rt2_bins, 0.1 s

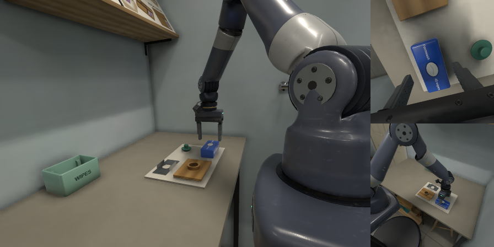R 402 -316 82, 0 0 -100, 100 8 0, 76. Base. Camera 145 383 321, 46 -86 -23, -89 -46 -5

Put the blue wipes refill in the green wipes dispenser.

0 128 127 124 128 128 128 79 128 128 128
